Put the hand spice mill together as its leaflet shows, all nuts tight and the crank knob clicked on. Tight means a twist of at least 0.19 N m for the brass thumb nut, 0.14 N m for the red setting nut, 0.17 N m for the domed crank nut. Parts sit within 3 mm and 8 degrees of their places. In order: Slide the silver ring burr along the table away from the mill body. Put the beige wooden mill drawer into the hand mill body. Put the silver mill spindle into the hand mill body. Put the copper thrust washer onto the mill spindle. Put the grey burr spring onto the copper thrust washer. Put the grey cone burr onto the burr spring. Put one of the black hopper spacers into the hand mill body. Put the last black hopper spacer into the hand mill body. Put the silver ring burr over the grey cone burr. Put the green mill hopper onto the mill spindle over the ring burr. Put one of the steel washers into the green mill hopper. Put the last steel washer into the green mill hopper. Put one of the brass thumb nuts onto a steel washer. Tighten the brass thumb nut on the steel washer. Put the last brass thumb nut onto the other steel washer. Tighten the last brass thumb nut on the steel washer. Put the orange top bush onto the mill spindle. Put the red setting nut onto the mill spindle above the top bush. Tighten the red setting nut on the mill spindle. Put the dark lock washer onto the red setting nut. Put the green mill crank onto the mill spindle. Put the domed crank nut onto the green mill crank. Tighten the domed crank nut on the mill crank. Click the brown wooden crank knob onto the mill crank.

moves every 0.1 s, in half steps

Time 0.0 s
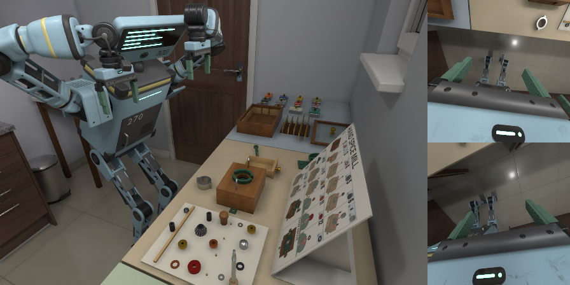C528 R422566440500600499449499414110e347519424 L483555496500600500448500414110e499532565

hold
B501499500
B505495502
B510489504
B516483505
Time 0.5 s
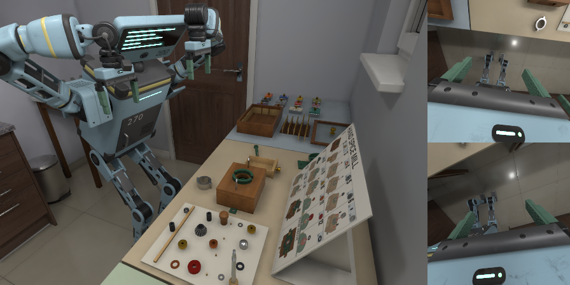C528 R423566438500600499449499414110e348519421 L484555494500600499449500414110e499532563

B521478507
B525474508
B528471510
B531468511
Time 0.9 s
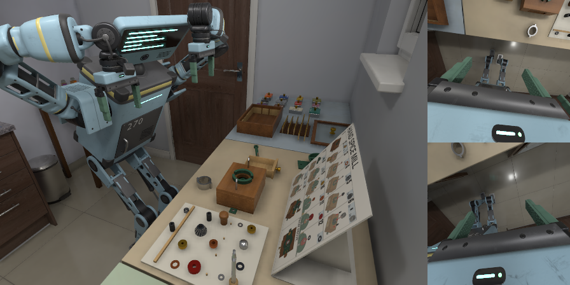C528 R429566424500600499451499413110e355519406 L488555482500600500451500413110e502532551

B534465512
B535464511
B535464511
B535464512
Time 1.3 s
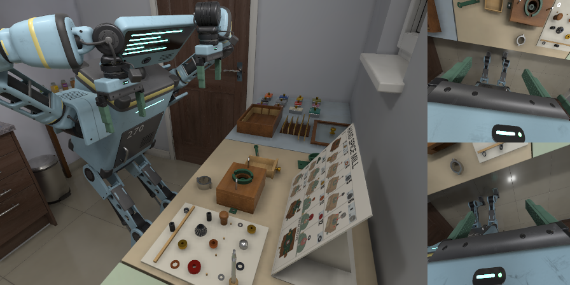C528 R438566405500600499454499411110e364519384 L495555464500600500454500411110e506532534

B534465512
B532467511
B529470510
B526473509
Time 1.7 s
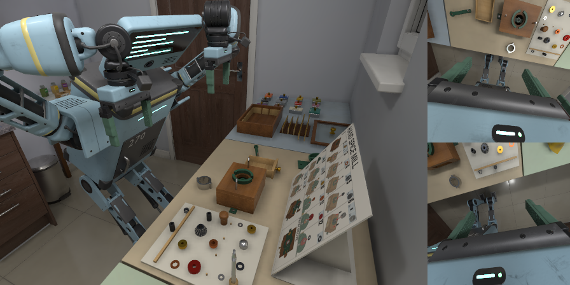C528 R447566387500600499457499410110e374519364 L502555448500600500457500410110e511532519

B521477507
B517482506
B513487505
B508492503
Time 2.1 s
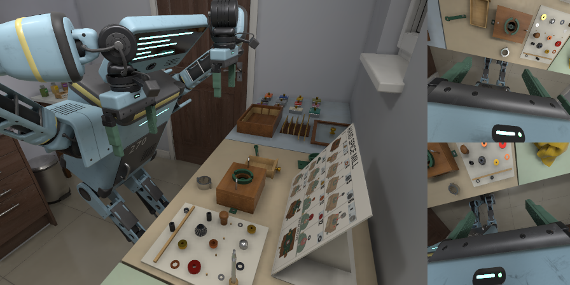C528 R453566377500600499459499409110e380519353 L507555439500600500459500409110e514532510

hold
hold
hold
hold
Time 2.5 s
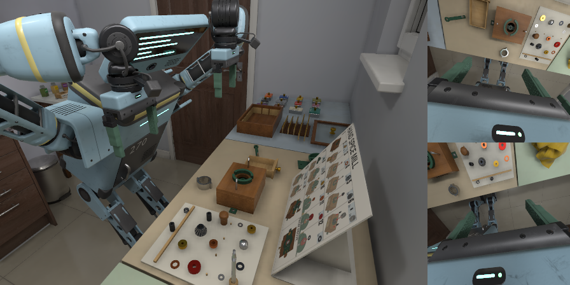C528 R453566377500600499459499409110e381519352 L507555439500600500459500409110e514532510

hold
hold
hold
hold
hold
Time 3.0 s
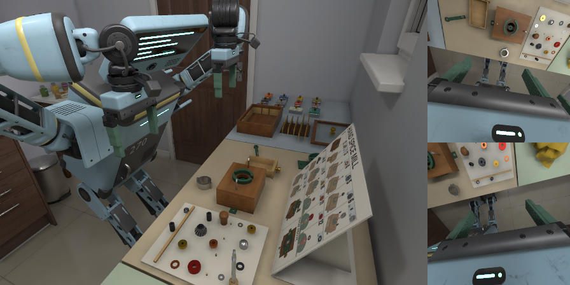C528 R453566376500600499459499409110e381519351 L507555439500600500459500409110e514532510

R500500497
R498498493501504498500
R496496486503508497500
R496496479501510496500
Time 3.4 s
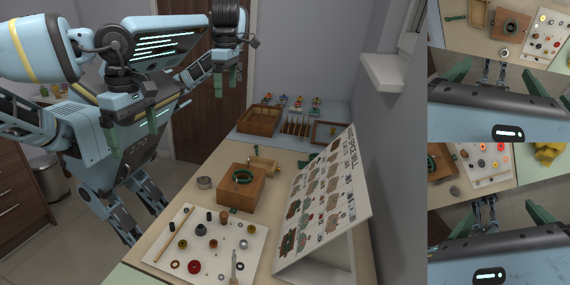C528 R453566374501600500456501410110e379520351 L507555439500600500459500409110e514532510

R494496472502514494500e477510497
R491494467503518493500e470514496
R487494461505520491500e465520492
R487496456508522491500e465526489
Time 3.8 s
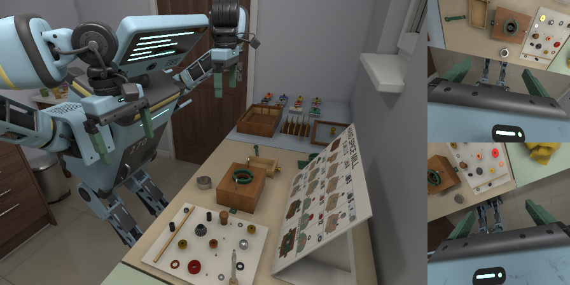C528 R451565367508600503445506417110e373524349 L507555439500600500459500409110e514532510

R485498452508524491500e463532488
R483500448509526489500e461538484
R480502445512528489500e460542483
R480508445513530490500e461546484
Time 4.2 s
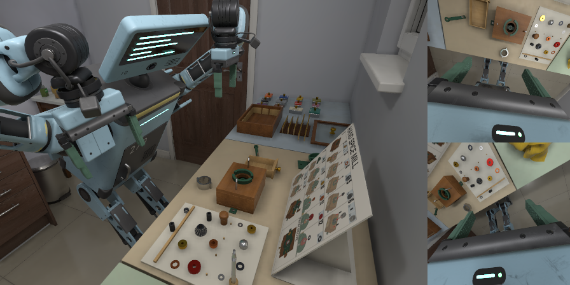C528 R447565355517598508430518431110e365532346 L507555439500600500459500409110e514532510

R480516445515530491500e465552482
R481520444516528490500e470558480
R486526445518528491500e474562479
R488534449519528492500
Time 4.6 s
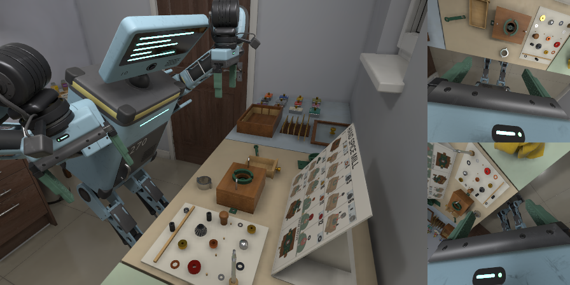C528 R443569344526595516419531450110e358544342 L507555439500600500459500409110e514532510

R494538454521526494500
R500544459521522496500e496568476
R508550465523520498500e506570474
R517552473523518500500e514570473
